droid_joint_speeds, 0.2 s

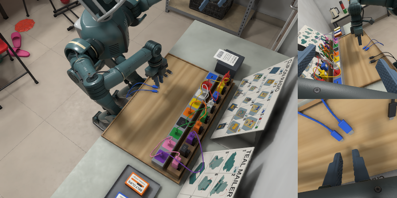R joints 117 32 -96 111 -79 89 -93, 422 -97 82, 21 -4 -98, 17 99 0, 19. L joints 110 58 -86 61 -11 96 -105, 477 287 305, -7 -98 -19, -77 18 -61, 110. Torso joints 205. Base. Camera 774 -768 1081, -29 47 -84, 85 52 0

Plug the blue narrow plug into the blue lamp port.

[-0.01, 0.50, 0.09, 0.69, -0.50, -0.31, -0.85, 0.83, 0.00, 0.00, 0.00, -0.01, 0.00, 0.00, 0.00, 0.00, 0.000, 0.000, 0.000, 0.00]
